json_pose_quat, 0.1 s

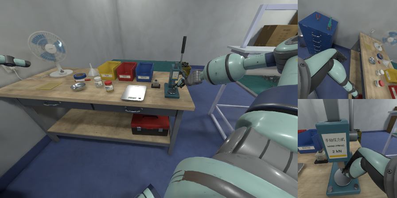R 505 -625 67, 53 24 -82, 43 -90 1, 0, tips 15 39 124, 16 57 126, 6 44 68, -10 41 60. L 501 66 342, 54 -61 -57, -48 -79 39, 96, tips 15 12 123, 21 -106 124, 4 -106 125, -13 -107 122. Camera 115 -56 433, 63 -52 -58, -63 -78 1
{"right": {"position": [0.505, -0.625, 0.067], "rotation": [0.060, -0.929, -0.212, -0.296], "gripper": 0.000, "thumb": [0.015, 0.039, 0.124], "index": [0.016, 0.057, 0.126], "middle": [0.006, 0.044, 0.068], "ring": [-0.010, 0.041, 0.060]}, "left": {"position": [0.501, 0.066, 0.342], "rotation": [0.288, 0.874, -0.154, 0.360], "gripper": 0.096, "thumb": [0.015, 0.012, 0.123], "index": [0.021, -0.106, 0.124], "middle": [0.004, -0.106, 0.125], "ring": [-0.013, -0.107, 0.122]}}

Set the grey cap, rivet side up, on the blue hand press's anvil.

{"right": {"position": [0.505, -0.624, 0.066], "thumb": [0.015, 0.043, 0.123], "index": [0.017, 0.053, 0.125], "middle": [0.006, 0.044, 0.067]}}
